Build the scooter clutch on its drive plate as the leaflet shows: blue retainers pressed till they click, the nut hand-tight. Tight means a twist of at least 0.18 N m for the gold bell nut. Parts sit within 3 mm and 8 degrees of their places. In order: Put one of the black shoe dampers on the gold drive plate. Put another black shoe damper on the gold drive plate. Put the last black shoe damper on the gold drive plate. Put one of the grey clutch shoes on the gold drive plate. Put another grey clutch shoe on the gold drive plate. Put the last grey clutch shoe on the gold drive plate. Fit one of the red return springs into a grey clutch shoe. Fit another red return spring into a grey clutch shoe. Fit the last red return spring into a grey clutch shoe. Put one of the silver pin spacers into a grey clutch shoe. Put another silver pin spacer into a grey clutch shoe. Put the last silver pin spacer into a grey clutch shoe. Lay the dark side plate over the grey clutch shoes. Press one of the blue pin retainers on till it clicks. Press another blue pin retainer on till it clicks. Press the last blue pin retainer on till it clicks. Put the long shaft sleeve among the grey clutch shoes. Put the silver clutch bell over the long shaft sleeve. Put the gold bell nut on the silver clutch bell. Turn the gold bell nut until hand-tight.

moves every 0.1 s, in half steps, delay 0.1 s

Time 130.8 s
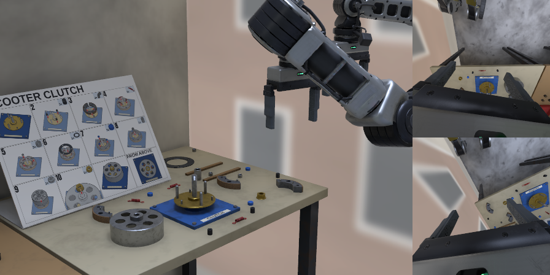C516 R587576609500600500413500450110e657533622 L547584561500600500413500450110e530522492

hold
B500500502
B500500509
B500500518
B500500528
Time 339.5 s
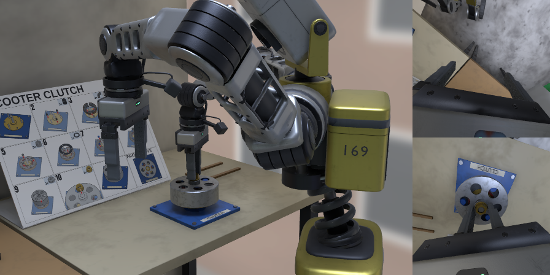C516 R491631607501600500476500403030e542565657 L464584490500600500472500404110e500522428

R500500500500402500500
R500500500500440500500
R500500500500480500500
hold
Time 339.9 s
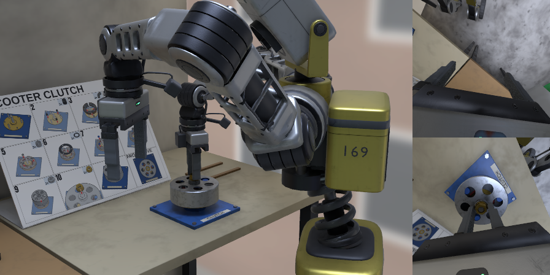C516 R491631607500600500533500405030e542564657 L464584490500600500472500404110e500522428

R500500500500500500470
hold
hold
hold
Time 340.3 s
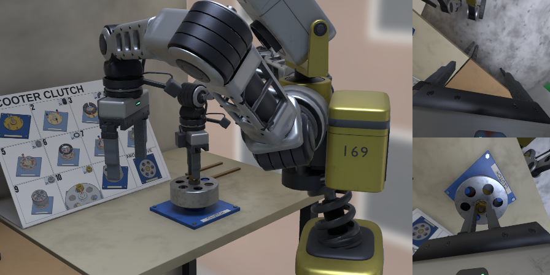C516 R491631607500600500533500406021e542564657 L464584490500600500472500404110e500522428

R500500500500508500500
R500500500500544500500
R500500500500580500500
R500500500500598500500
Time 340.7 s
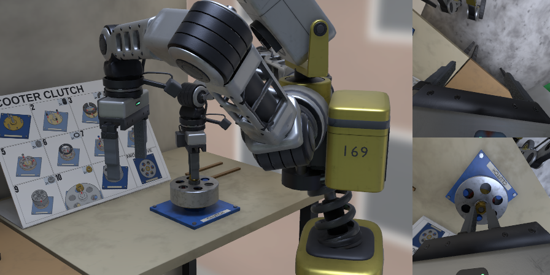C516 R491631607500600500510500401021e542565657 L464584490500600500472500404110e500522428

R500500500500602500500e502496502
R500500500500600500500
R500500500500600500500
R500500500500602500500
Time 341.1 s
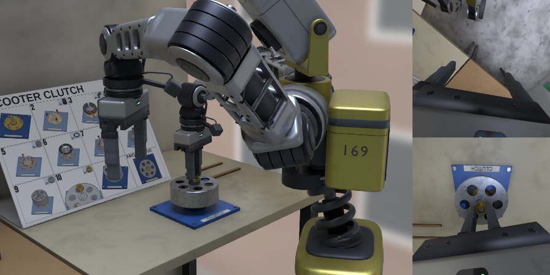C516 R491631607500600500432500427021e542565657 L464584490500600500472500404110e500522428

R500500500500602500500e500498500
R500500500500602500500 Le500502500
R500500498500600500500e500498500
R500500498500600500500
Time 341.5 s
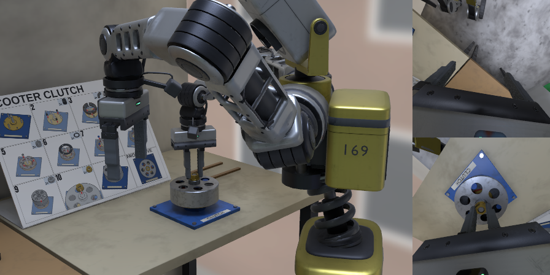C516 R491631607500600500400500496021e542565657 L464584490500600500472500404110e500522428

R500500498500602500500
R500500498500602500500
R498500498500600500500e500498502
R498500500500600500500
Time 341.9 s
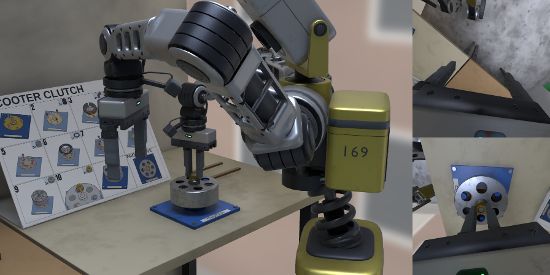C516 R491631607500600500419500559021e542565657 L464584490500600500472500404110e500522428

R498500500500602500500
R498500500500602500500
R498500500500602502500e500496498
R498500500500602502500
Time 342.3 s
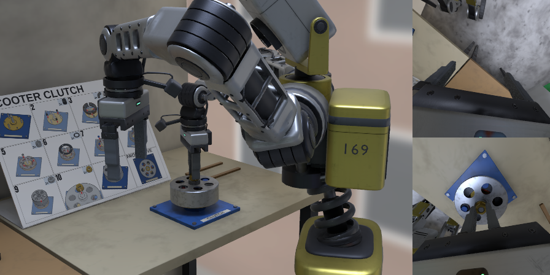C516 R491631607500600500493500600021e542565657 L464584490500600500472500404110e500522428

R498500500500602500500
R498500500500600500500
R498500500500600500500
R498500500500602500500e500496502
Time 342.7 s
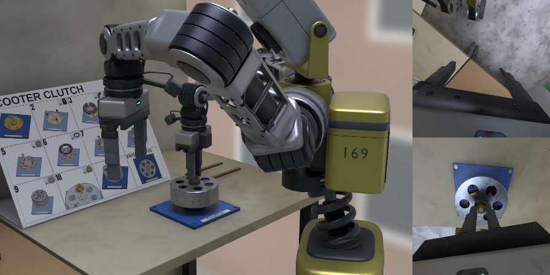C516 R491631607500600500564500577021e542566657 L464584490500600500472500404110e500522428

R498500500500600500500
R498500500500584500500
R498500502500566500500
R498500502500552500500
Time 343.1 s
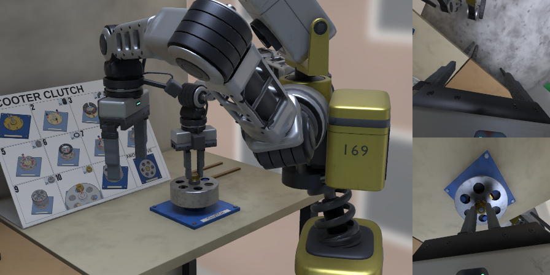C516 R491631607500600500597500524021e542566657 L464584490500600500472500404110e500521428

R498500502500540500500
R498500500500524500500
hold
hold
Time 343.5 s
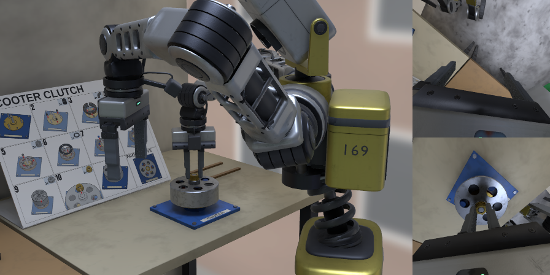C516 R491631607500600500600500506021e542566657 L464584490500600500472500404110e500521428

R498500500500502500511
hold
R500500500
hold
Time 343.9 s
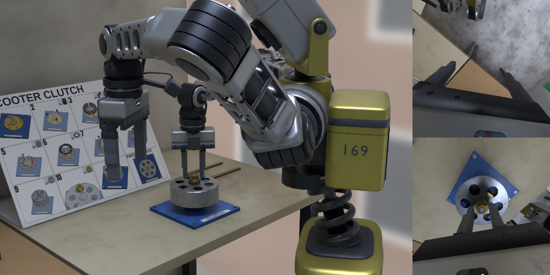C516 R491631607500600500600500505032e542566657 L464584490500600500472500404110e500521428

hold
hold
R500482500
R502460500500500500517
R505438495e506470499
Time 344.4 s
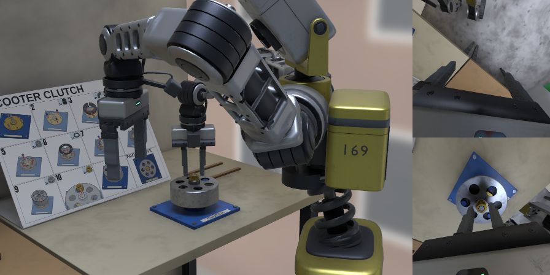C516 R491628607500600500600500505032e542566657 L464584490500600500472500404110e500521428

R512424488500500500530
R523418476
R531418467500500500516
R538424460
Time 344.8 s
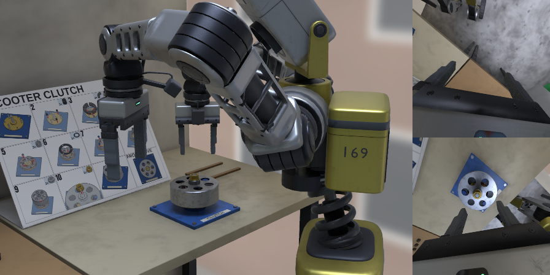C516 R495612603500600500600500505081e543559656 L464584490500600500472500404110e500522428

R540434457502500500507
R533450467
R523468478
R510484488
